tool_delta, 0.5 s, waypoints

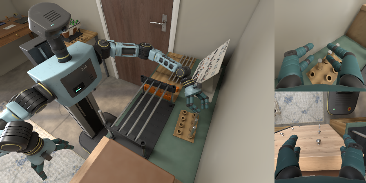R -375 580 168, 0 100 0, 55 0 83, 112, tips 19 -66 131, 19 66 131, -19 66 131, -19 -66 131. L 295 652 428, 34 50 -80, -92 0 -39, 34, tips 19 25 131, 19 -25 131, -19 -25 131, -19 24 131. Base. Camera 835, -6 75 66, 100 7 0

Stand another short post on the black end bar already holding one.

R500500500500500500500t500500500i500500500m500500500r500500500 L468500517499501500501t500500500i500500500m500500500r500500500 B500500500
